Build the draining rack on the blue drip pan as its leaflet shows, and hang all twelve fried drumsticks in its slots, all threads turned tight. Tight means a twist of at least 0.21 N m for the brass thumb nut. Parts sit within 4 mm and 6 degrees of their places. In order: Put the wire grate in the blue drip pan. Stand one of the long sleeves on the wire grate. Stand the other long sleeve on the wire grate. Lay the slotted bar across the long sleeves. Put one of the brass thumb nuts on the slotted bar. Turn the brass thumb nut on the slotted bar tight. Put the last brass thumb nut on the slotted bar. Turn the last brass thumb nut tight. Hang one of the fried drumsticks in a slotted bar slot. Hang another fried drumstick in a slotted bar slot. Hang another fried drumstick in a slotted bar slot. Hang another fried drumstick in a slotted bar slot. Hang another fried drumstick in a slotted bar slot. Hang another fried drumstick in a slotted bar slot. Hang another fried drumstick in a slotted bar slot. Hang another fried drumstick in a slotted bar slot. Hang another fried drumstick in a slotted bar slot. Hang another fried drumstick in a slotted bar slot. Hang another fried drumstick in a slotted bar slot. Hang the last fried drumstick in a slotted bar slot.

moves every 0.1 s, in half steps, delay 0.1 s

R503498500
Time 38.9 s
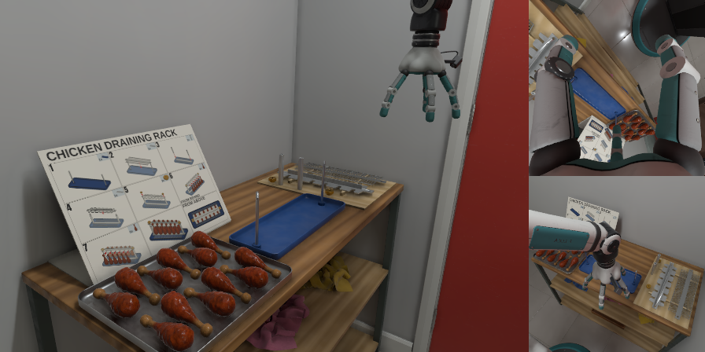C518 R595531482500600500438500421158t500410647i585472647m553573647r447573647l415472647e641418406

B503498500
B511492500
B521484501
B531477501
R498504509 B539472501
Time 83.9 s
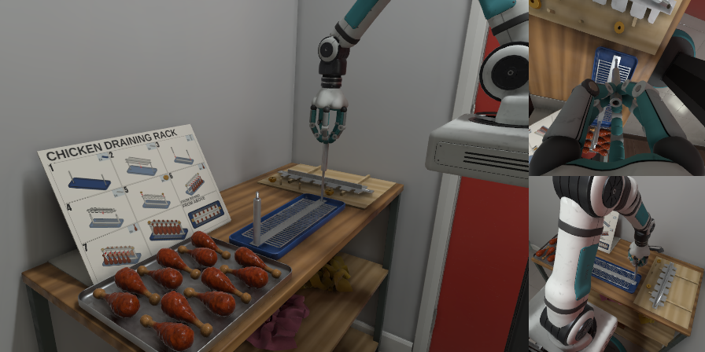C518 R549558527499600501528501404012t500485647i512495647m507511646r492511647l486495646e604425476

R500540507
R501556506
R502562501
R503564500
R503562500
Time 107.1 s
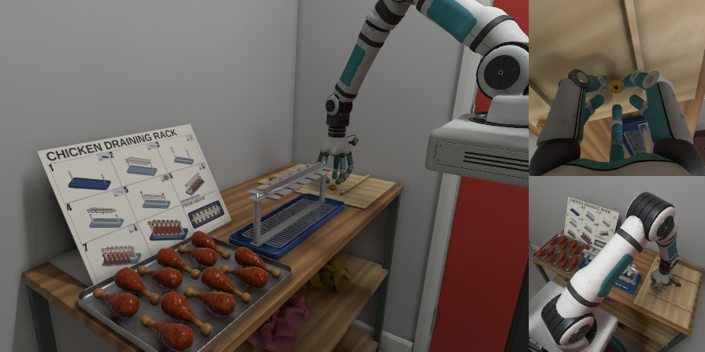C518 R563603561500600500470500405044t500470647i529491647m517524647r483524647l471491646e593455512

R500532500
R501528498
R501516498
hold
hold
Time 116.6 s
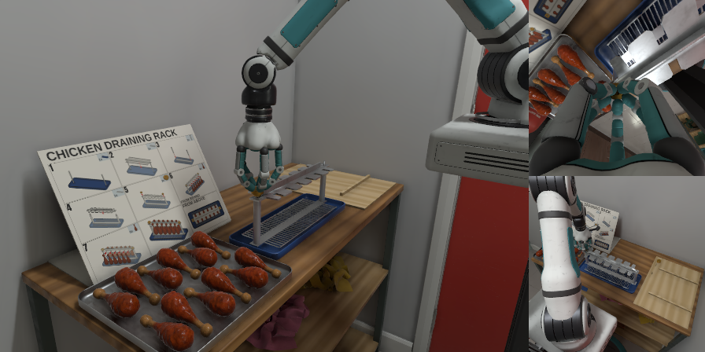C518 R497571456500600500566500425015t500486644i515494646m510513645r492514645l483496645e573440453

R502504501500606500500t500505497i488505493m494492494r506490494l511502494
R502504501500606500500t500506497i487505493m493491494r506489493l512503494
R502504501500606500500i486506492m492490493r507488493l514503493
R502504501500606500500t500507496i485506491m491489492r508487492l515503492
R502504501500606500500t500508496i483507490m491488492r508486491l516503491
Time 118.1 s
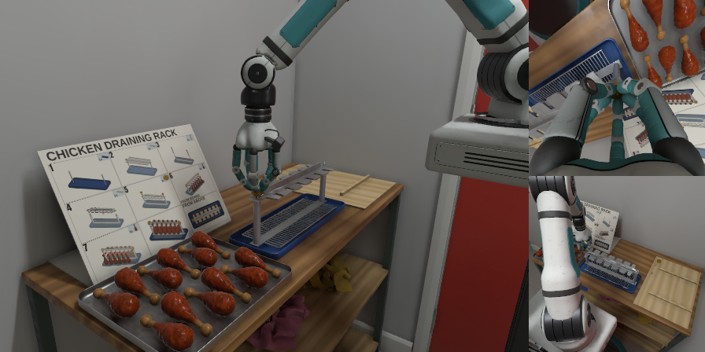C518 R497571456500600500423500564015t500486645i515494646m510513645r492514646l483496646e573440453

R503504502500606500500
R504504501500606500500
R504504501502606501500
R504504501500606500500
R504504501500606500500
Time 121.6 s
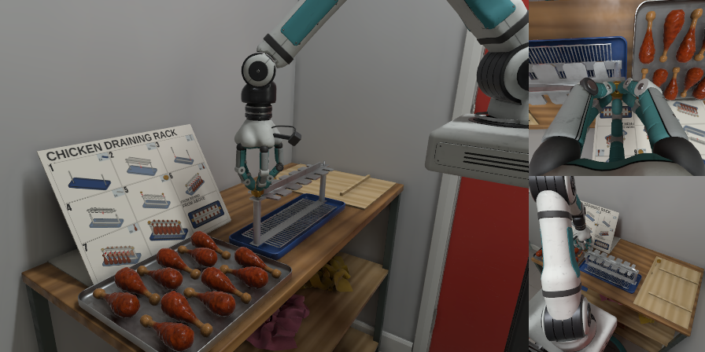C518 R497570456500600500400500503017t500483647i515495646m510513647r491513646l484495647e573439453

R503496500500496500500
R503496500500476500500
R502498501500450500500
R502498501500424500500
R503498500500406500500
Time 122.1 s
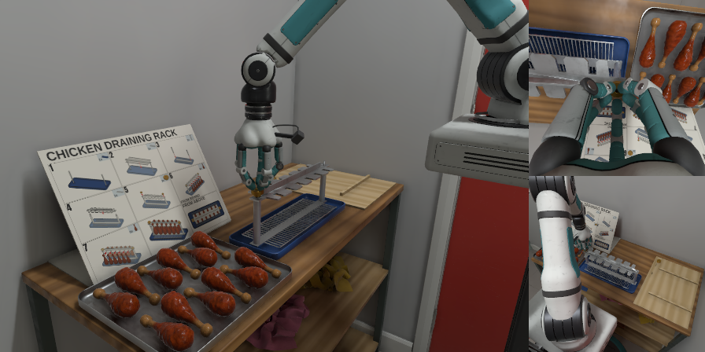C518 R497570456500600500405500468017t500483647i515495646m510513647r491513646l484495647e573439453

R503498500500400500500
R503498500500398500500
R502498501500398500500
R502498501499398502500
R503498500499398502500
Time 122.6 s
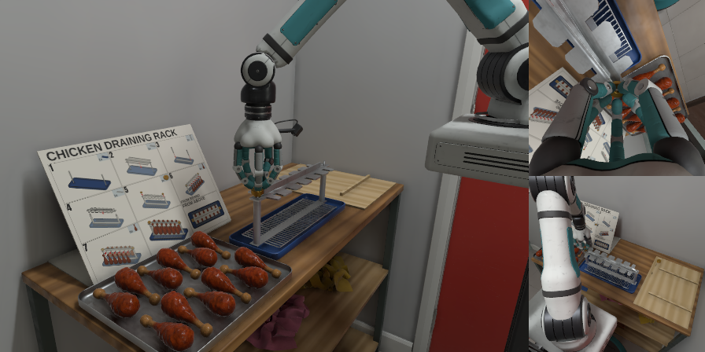C518 R497570456500600500464500407017t500483647i515495646m510513647r491513646l484495647e573439453

R504496501500398500500
R502498501500398500500
R502498501500398500500
R503498500502398501500
R503496500502398501500
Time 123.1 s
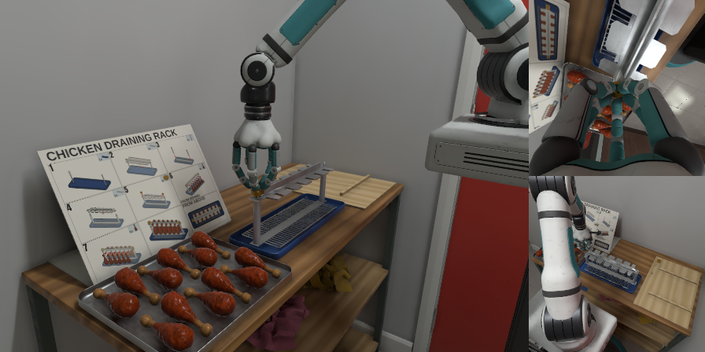C518 R497570456500600500556500417017t500483647i515495646m510513647r491513646l484495647e573439453

R503498500500404500500
R502498501500414500500
R502502501500436500500
R503510500499470502500
R503512500499504502500
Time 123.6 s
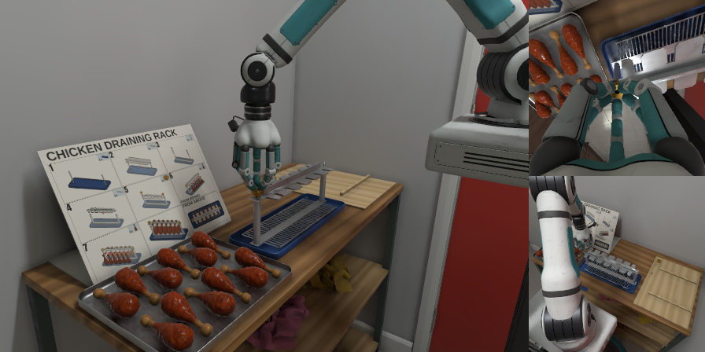C518 R497571456500600500598500478017t500483647i515495646m510513647r491513646l484495647e573440453

R503508500500536500500
R503508500500562500500
R502508501500586500500m499502501
R500508500499602502500r499501501
R500508500499608502500m499503501
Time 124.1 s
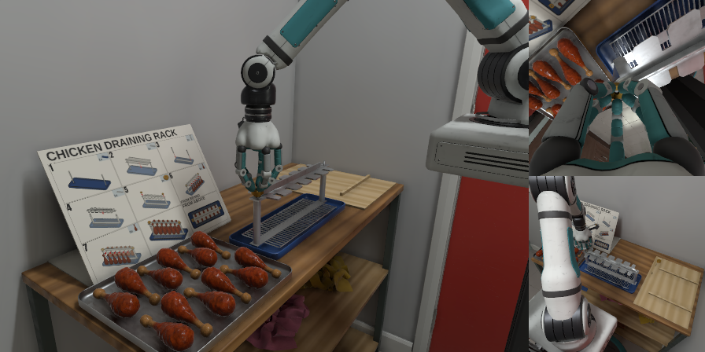C518 R497571456500600500567500426016t500483647i515495646m511512646r491513646l484495647e572440453

R502508501500608500500m498503501r498501502
R502508501502606501500
R502508501502606501500m498504502
R502508501500608500500r497502502
R502508501500608500500m497505502
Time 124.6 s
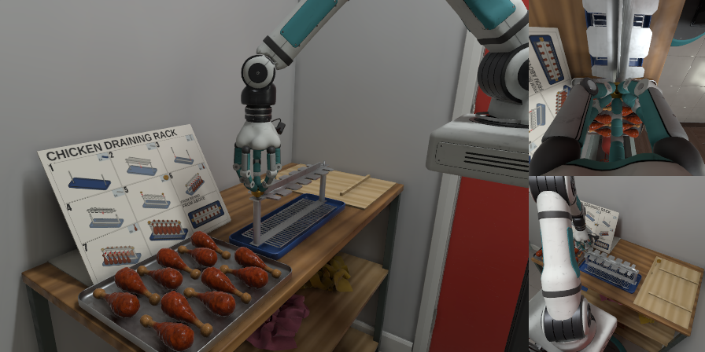C518 R497571456500600500485500401016t500483647i515495647m511512646r491512646l484495647e573440453

R502508501500608500500r497503502
R500508503500606500500r497504503
R500508503501606498500m498506503
R500508503501608498500m498507503r497505503
R502508501500608500500
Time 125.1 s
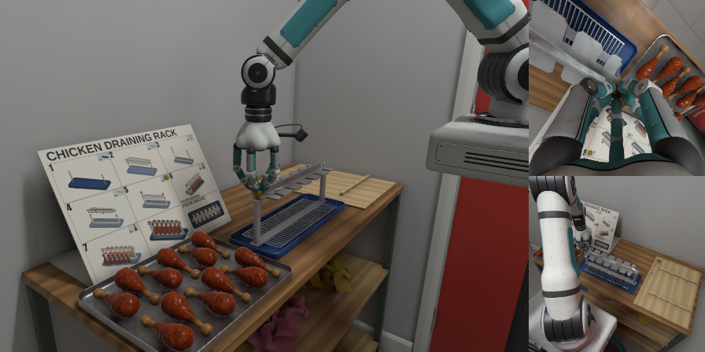C518 R497571456500600499409500459015t500483647i516495647m510511646r491511646l484495647e572440453

R503508502500606500500m498508503r497506503
R503508502501606498500m498509503r497507503
R503508502501608498500
R502508504500608500500m499509503r497508504
R502508504500606500500m499509503l502500499
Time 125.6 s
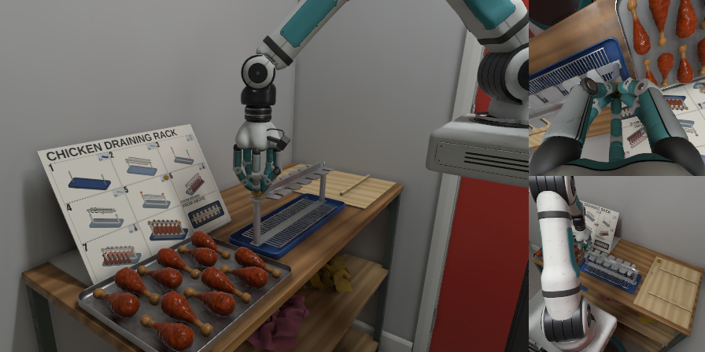C518 R497571455499600500422499562015t500483647i516495647m509512646r490512646l483495647e573440453

R503508502498606499500m499510503
R503508502498608499500m500510503r497509504
R503508502500608500500m501509503
R503510502500608500500m502508503l503499499
R503508502498608499500m502501501
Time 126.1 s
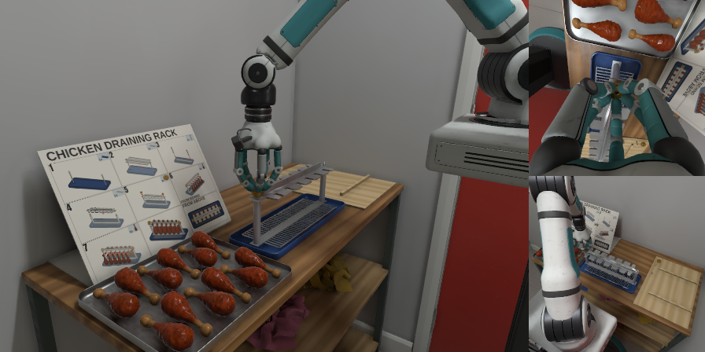C518 R497571456499600500499500600019t500483647i516495647m508519648r491512646l483495647e573440453

R503508500498606499500m502494498r496509504
R503508500500606500500m501493498r495509504
R503508500499608502500
R502508501499604502500r494508504
R503508502500594500500r493507505l501501500
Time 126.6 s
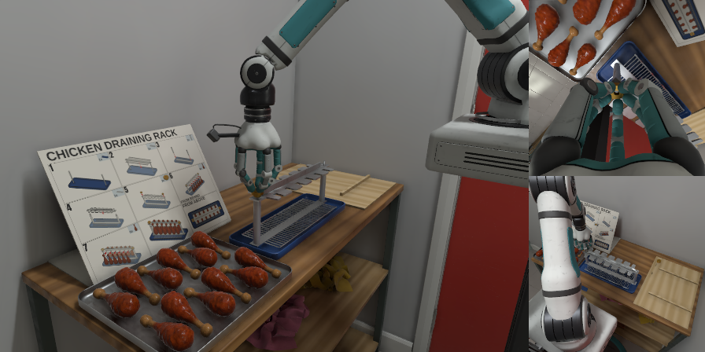C518 R497571456500600500583500555018t500483647i516495647m510514647r492515646l485494646e572440453

R504508501502578501500r493506505
R504508501502544501500
R503508500500516500500r492505505
Rr491505505
Rr491504505l500501499
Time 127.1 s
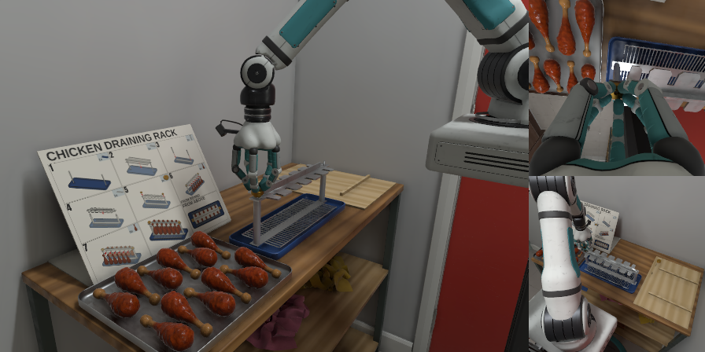C518 R497571456501600500599499513018t500483647i516495647m510514647r492515646l485494647e572440453

Rr491504505
R504506501r490504505
R503500500
R503494500500496503500r490504504
R504494498500474503500l499500501
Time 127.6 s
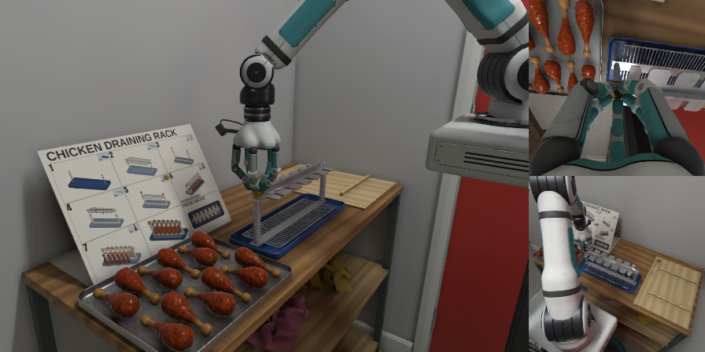C518 R497571456500600500599500515020t500483647i516495647m510514647r487516649l485495646e573440453

R506496499500446500500r497500500
R504496501500422500500r505497497
R502498501500404500500r507496496
R503498500500398500500r506497497
R503498500499396502500
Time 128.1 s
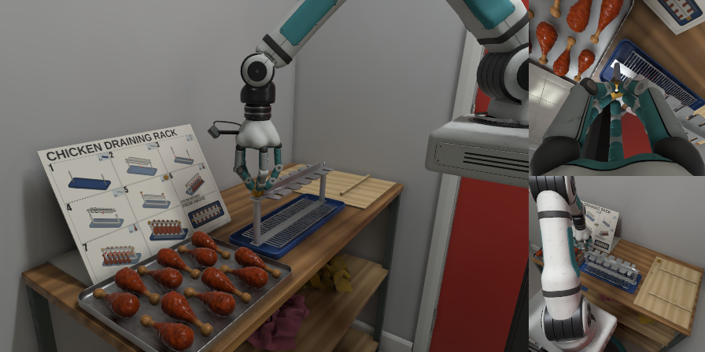C518 R497570456500600500562500578019t500483647i516495647m510514647r489514647l484495647e573440453

R503498500499396502500
R503498502500396500500
R503498502500396500500
R503498500500396500500
R503498500500396500500
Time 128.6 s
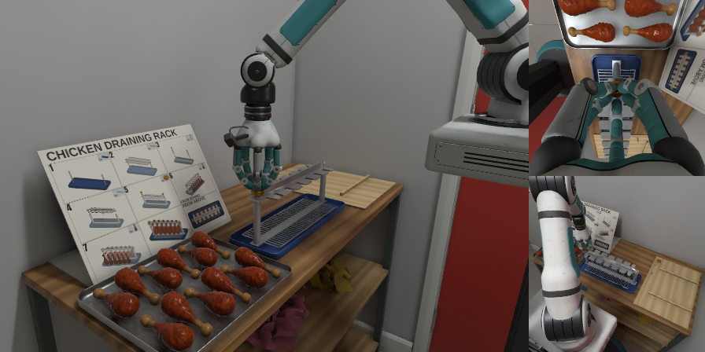C518 R497570456500600500478500598018t500483647i516495647m510514647r490514647l484495647e573439453

R503498500500396500500
R502498501500396500500
R503498500499396502500
R503498500499396502500
R504498501500396500500
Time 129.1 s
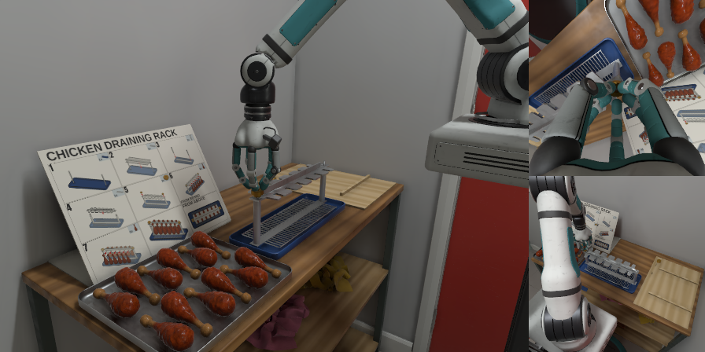C518 R497570456500600499406500535018t500483647i516495647m510514647r490514647l484495647e573439453

R503498502502394501500
R502498501502394501500
R503498500500396500500
R503498500500396500500
R503498500500396500500
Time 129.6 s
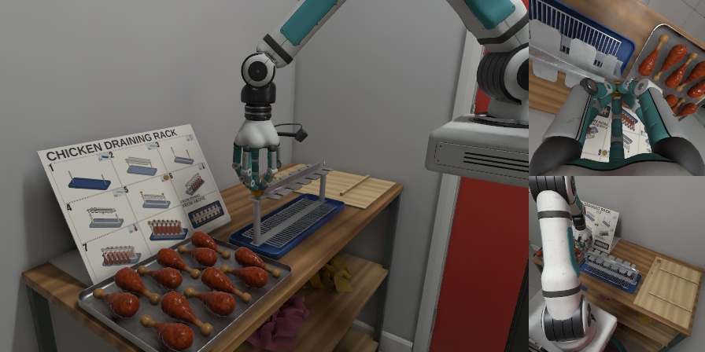C518 R497570456500600500426500433018t500483647i516495647m510514647r490514647l484495647e573439453

R503498500500396500500
R503498500500396500500
R502498501500396500500
R502498501500396500500
R504498501502396501500
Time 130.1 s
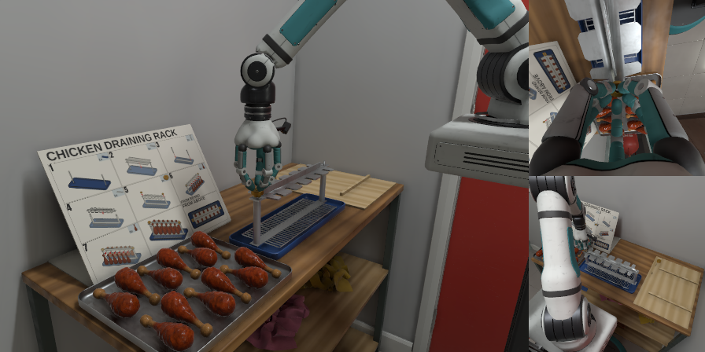C518 R497570456500600500506500400018t500483647i516495647m510514647r490514647l484495647e573440453

R504498501500396503500
R503496500500396500500
R503498500500396500500
R503498500500406500500
R502498501500418500500
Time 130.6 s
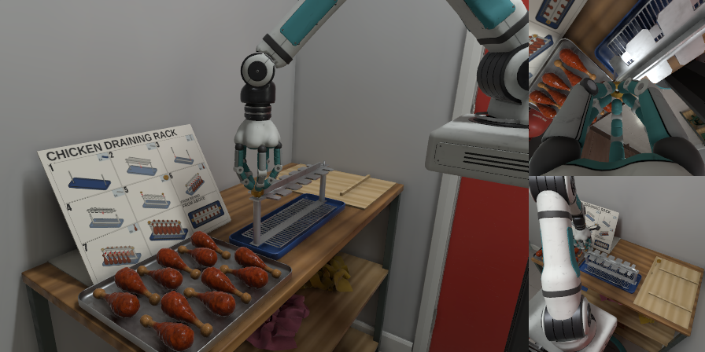C518 R497570456500600500586500449018t500483647i516495647m510514647r490514647l484495647e573439453

R502504501500448500500
R504514501
R503510500499518502500
R502508501499546502500
R502508501500574500500
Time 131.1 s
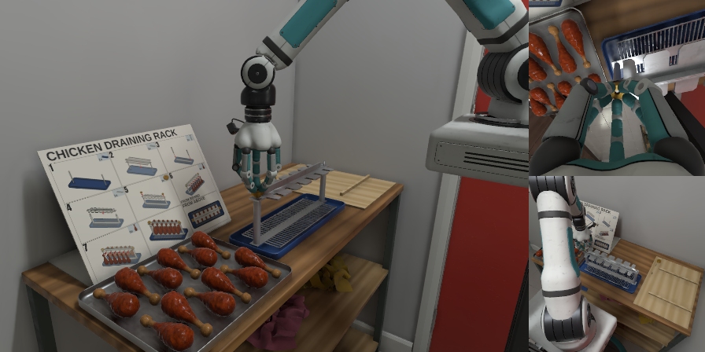C518 R497572456500600499595500468017t500483647i516494647m510514647r492513646l484495647e572440453

R502508501500594500500i500501500
R502506501500604500500r498500502
R502506501500608500500i500502500m499500499r497500502
R502506501503608500500
R503508502503606500500
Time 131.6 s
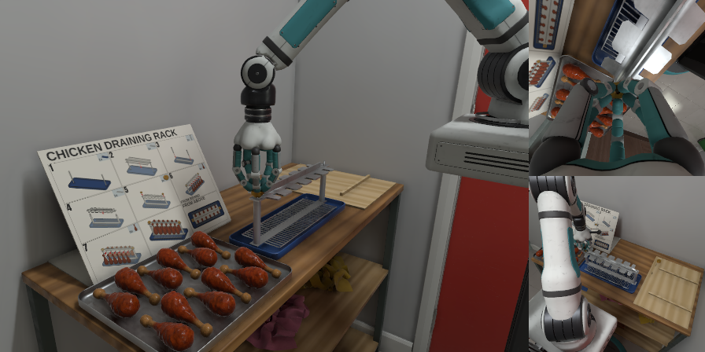C518 R497572456500600499534499406017t500483647i516494647m510514647r492513646l484495647e572440453

R503508502500606500500r496501503
R503508502500608500500r495501503
R503508502500608500500i499503499
R504508501500606500500r494502503
R504508501500606500500
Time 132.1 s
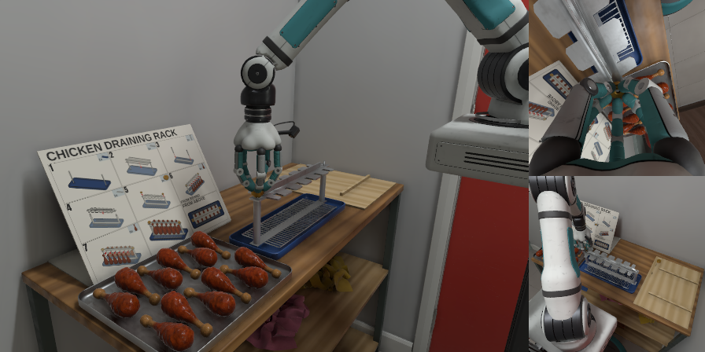C518 R497572456499600500440499420016t500483647i517494647m510514646r492512646l484495647e573440453

R504508501500608500500r494503503
R503508502500608497500i498504499
R503508502500606497500r494504504
R504508501500606500500r493505504
R504508501500608500500r493506504
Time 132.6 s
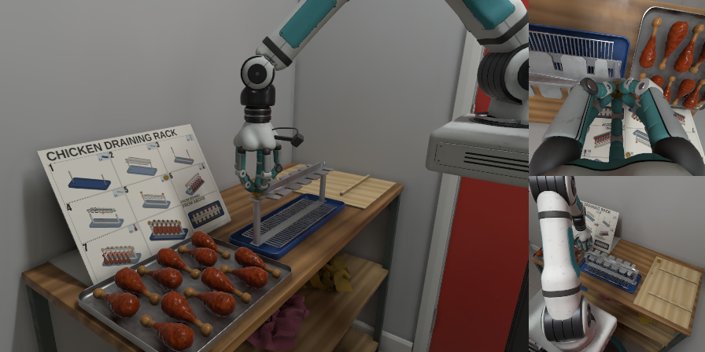C518 R497572456500600500400500506016t500483647i517495647m510514646r491511646l484495647e572440453

R504508501498608499500i497502499
R504508501498606499500r493507504
R504508501498606499500i497501498r493508504l501499499
R504508501498608499500
R504508501500608500500r493508505l502499499
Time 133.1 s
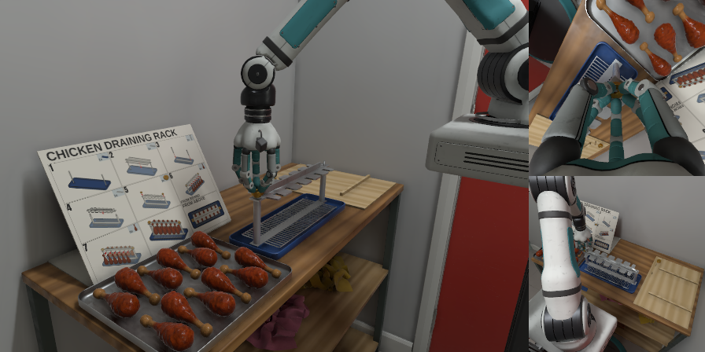C518 R497572456500600500460500592016t500484647i516496646m510514646r490511645l483496647e572440453

R503506500500606500500i498500499r494509505l503499499
R503506500499606502500
R503508500499608502500i498499499r494509505l504499499
R504508501500608500500i500499500
R503508500498606499500i500499500r494509505
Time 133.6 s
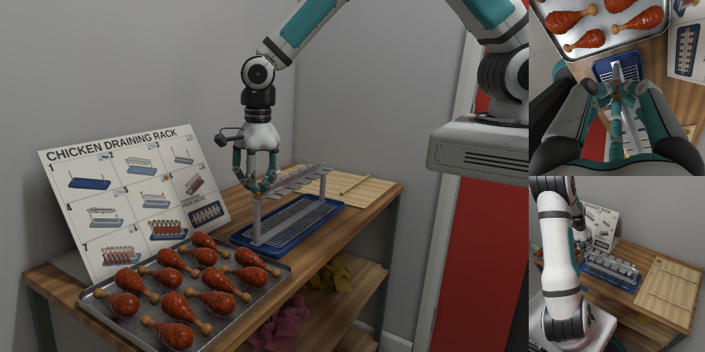C518 R497572456500600500546500589017t500484647i515496646m510514646r490513646l482495647e572440453

R503508500499606502500i500499500l505498498
R504508501499602502500i501499501
R504508501499590502500r494508505
R504508501500564500500
R503508500502532501500l503501499
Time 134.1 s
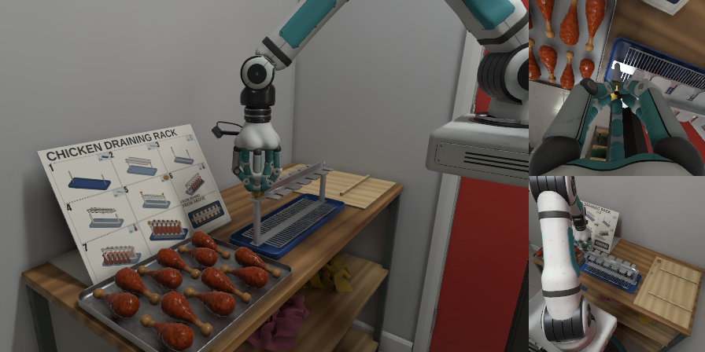C518 R497572456500600500598500520017t500484647i516495647m510514646r491514646l484493647e572440453

hold
Rr492507506
Rm500499501
R503504502l502501499
R503496502m500499500l502502499
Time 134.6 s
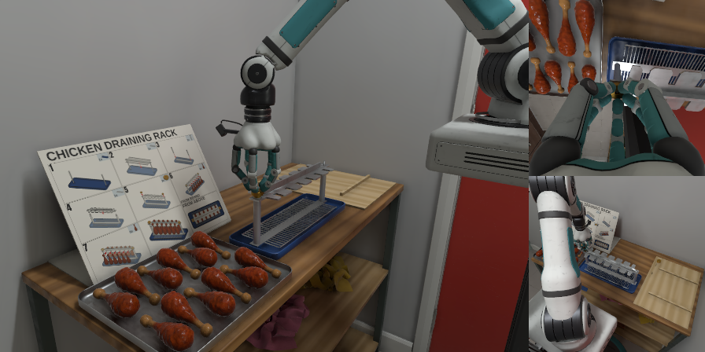C518 R497571456500600500599500513018t500484647i516495647m510514647r490514648l486494646e572440453

R504494501500488500500r492507504l499501500
R506496499500462500500r497502501l498500501
R503494500499436502500r504495497
R503496500499414502500r506494496
R503498500500400500500r505495496l499500500
